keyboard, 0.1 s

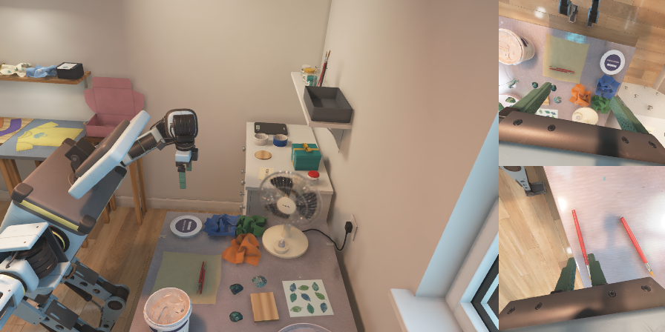R -322 1084 497, 0 100 0, 100 0 -3, 24. L -190 722 1099, 0 100 0, 3 0 100, 110. Base. Camera 1129, 3 52 86, 100 -6 0

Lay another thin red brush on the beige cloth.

R> d2 f9 w1
